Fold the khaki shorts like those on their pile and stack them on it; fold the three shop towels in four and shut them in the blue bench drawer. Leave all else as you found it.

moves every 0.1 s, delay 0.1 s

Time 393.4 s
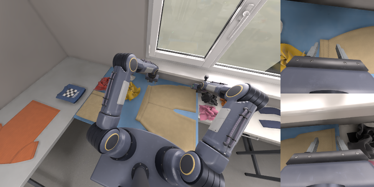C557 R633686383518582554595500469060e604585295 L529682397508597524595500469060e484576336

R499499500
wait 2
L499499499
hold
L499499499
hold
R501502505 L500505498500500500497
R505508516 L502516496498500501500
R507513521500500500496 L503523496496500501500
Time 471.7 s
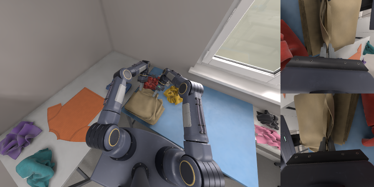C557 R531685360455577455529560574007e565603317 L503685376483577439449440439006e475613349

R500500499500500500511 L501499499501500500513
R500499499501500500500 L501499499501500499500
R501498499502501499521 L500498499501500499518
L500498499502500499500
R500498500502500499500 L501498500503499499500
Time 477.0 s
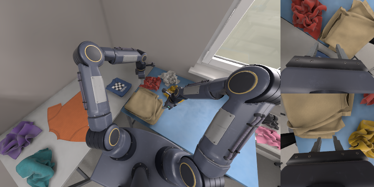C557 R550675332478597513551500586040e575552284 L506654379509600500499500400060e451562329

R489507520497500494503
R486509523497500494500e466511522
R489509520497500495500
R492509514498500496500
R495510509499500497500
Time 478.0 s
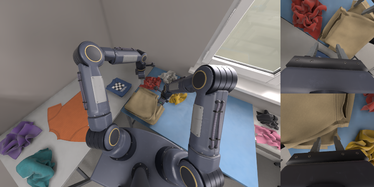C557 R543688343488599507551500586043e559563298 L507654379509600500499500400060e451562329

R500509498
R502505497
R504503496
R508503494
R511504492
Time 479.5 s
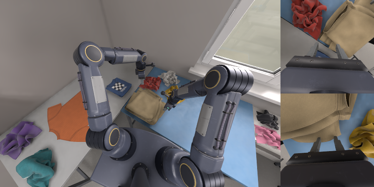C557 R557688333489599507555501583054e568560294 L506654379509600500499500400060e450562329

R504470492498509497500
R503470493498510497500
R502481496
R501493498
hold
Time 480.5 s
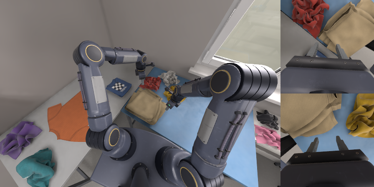C557 R560676329495600505576500565060e561550285 L506655378507600499517498401060e452561328

R507495492499515499500 L498503496498483501500
R507495492499514499500 L499503495498483501500
R506495492499513499500 L499504495498484501500
R506496492499513499500 L498505495498484500500
R505496493499512499500 L498506496498485500500
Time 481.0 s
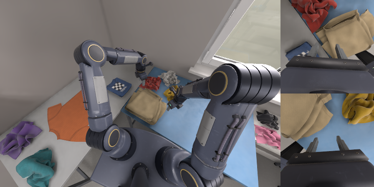C557 R563673325498600504589500546063e559548282 L505657376506600498544495410057e453560328

R505496494499512500500 L498506496499486500500
R505496494499511500500 L499507496499487500500
R505496493499510500503 L499507496498488500497
R505497493499510499500 L499508496498488500500
R505497494499510499500 L499509496499489500500
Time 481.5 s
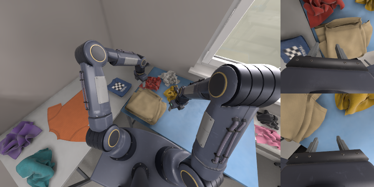C557 R566671322499600503597500526063e557547280 L504661374507600496565492424057e455560328

R504497495499509500500 L499509496499490500500
R504497495499508500500 L499510496499490500500
R504498495499507500500 L500510497499491500500
R503497496499507500500 L499510496499491500500
R503497496499506500500 L499510497499492500500
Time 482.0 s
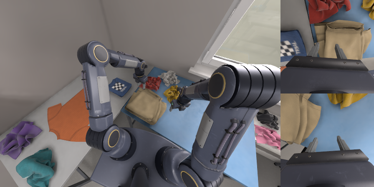C557 R568670320500600501600500509066e555546278 L504667373508600495579491439054e456561329

R502498497500505500503 L499510497499494500497
R502499497500505500500 L500511498499495500500
R502498497500504500500 L500512497500495499500e499507506
R502498497500503500500 L500511498500496499500
R501499497500503500500 L499511498500497500496
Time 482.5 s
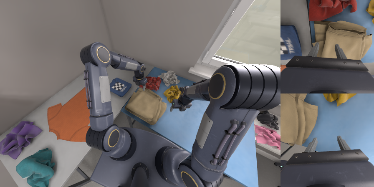C557 R569669319500600500600500501069e555545278 L503673372509599495584490447051e457564331

R501499498 L500512498500498500500
L501512497500499500500
L500512498
L500514498
L500516499
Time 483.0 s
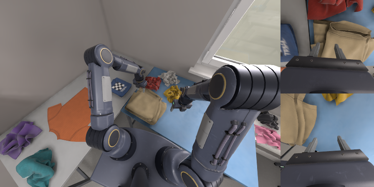C557 R570669319500600500600500499069e555545277 L504681371509599495585490449050e459568334

L501518498
L501519498
L500517499
L500511499
hold
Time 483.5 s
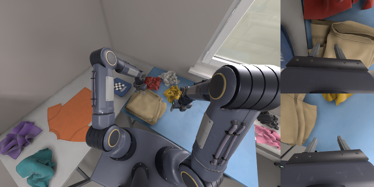C557 R570669319500600500600500499069e555545277 L504690371509599494585490449050e461573338

hold
hold
L500500499500500500495
hold
hold
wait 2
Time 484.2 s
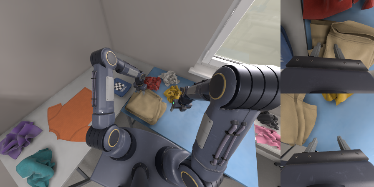C557 R570669319500600500600500499069e555545277 L504690371509599494585489449045e461573338

hold
L499500500500500500495
hold
L499500499500500500497
hold
hold
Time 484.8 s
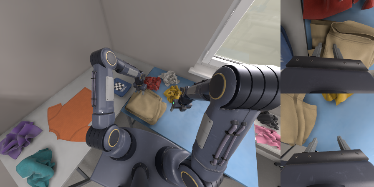C557 R570669319500600500600500499069e555545278 L504690371509599494585489449038e460573338

L500500500501500501497
hold
L499500499
hold
L499500500500500500494
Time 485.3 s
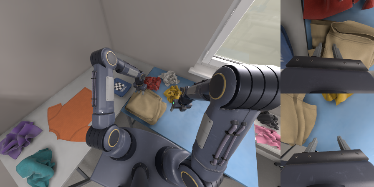C557 R570669319500600500600500499069e555545278 L504690371509599495585490449035e461573338

hold
hold
hold
L499500499501500500495
hold
hold
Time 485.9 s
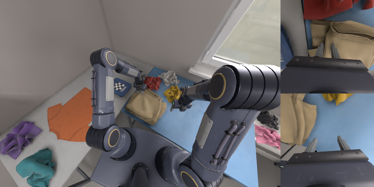C557 R570669319500600500600500499069e555545278 L503689371509599495585489449025e460573338

hold
L499500500500500501494
hold
L499501500500500500500
hold
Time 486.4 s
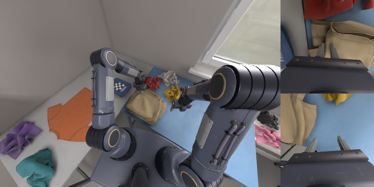C557 R570669319500600500600500499069e555545278 L503689371509599494585490449019e460573338

L500500499500500500495
hold
L499500499500500500497
hold
L499501500501500500496
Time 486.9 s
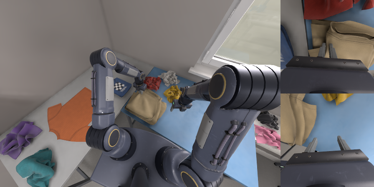C557 R570669319500600500600500499069e555545278 L503689371509599494585489449012e460573338

hold
L499500499
L499500499500500501500
hold
hold
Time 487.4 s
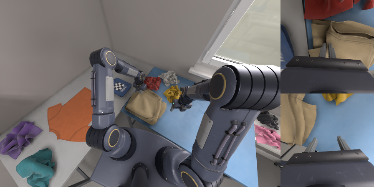C557 R570669319500600500600500499069e555545278 L503689371509599494586490449008e460573338

hold
L499500500
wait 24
L500500499500500500495
hold
hold
hold
hold
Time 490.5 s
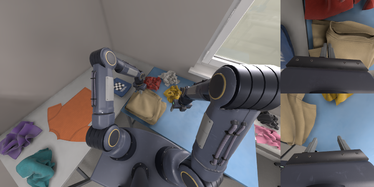C557 R570669319500600500600500499069e555545278 L503689372509599494586489449003e460573338

hold
hold
L499499499
L499497499
L499495500
L499496500
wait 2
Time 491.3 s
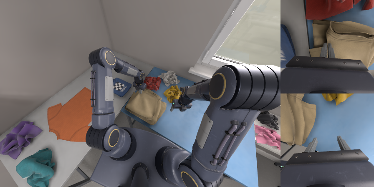C557 R570669319500600500600500499069e555545277 L503688372509599494586489449003e460572337

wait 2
L500501499
L501503499
L501503498
L501502498500500500510
L501502498500500500505
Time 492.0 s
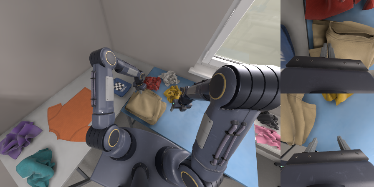C557 R570669319500600500600500499069e555545277 L503689371509599494586490449003e460572338

L501501499
hold
hold
hold
L500500499501500500509
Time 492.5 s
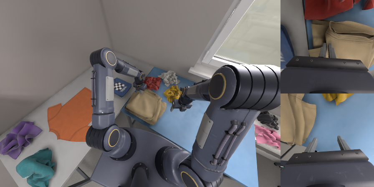C557 R570669319500600500600500499069e555545278 L503689371509599494586489449007e460573338

hold
L500500499500500500500
hold
hold
hold
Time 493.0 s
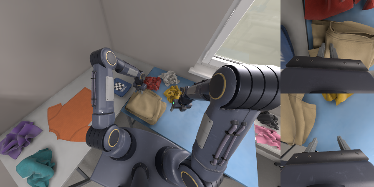C557 R570669319500600500600500499069e555545277 L503689371509599494586490449016e460573338

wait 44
L500500499500500500505
L501500498
L501500498500500500510
L502500498
L502500498501500500510
L503499498
L503499497500500500505
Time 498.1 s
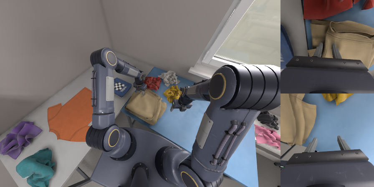C557 R570669319500600500600500499069e555545277 L504689371509599495586490449031e461572337

L503500497
L503500498500500501505
L503499498501500501500
L504499497501500501505
L503500497
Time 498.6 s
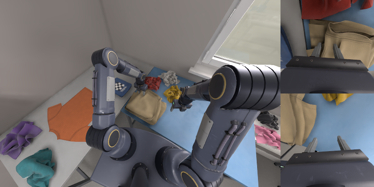C557 R570669319500600500600500499069e555545277 L505689370508600495586491449045e463572337

L502500498500500500505
L502500498501500500500
L502499498501500501506
hold
L500499499501500501494
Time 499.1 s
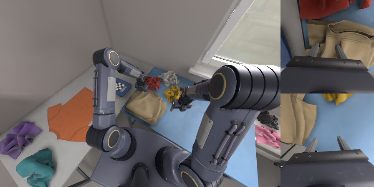C557 R570669319500600500600500499069e555545277 L507689369507600496586492449056e465571337

L500495499501500502500
L499489499502500503490
L498482500502500504489
L498479501503500504500
L499486500502500503500
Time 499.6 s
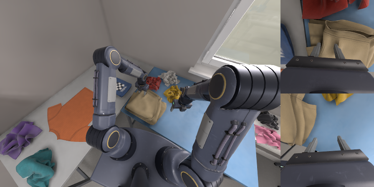C557 R570669319500600500600500499069e555545277 L506684370502600499586498449045e467566333

hold
hold
hold
L497503501496500494500
L495506503493500488500
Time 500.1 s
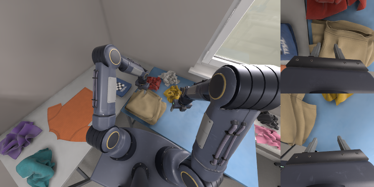C557 R569669319500600500600500499069e555545278 L505682370503600498586496449045e464567334

L494508503493500488500
L496508502495500491500
L499509500
R501500499500501500500 L500511499
L500512499
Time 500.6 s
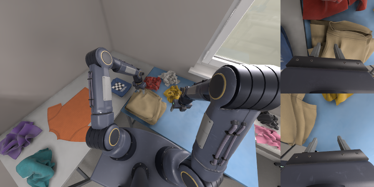C557 R570669319500600500600500499069e555545278 L504687371516598490584481450045e456573338

R500499499 L499511500
L500506499
hold
L500501499
R500500499 L500501499
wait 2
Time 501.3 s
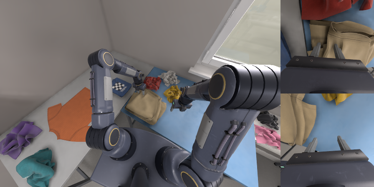C557 R570669319500600500600500499069e555545278 L504690371516598490585481450045e457575339

L501501498500500499496
L502501498499500498492
L503500498
L504500497499500498493
L504500497
L502501498499500499495
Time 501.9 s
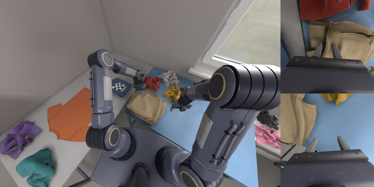C557 R570669319500600500600500499069e555545278 L505690371518598489584479450033e455576339

L503501498499500499500
L503500498500500499495
L504501498500500499500
L503501498500500499495
L503501498
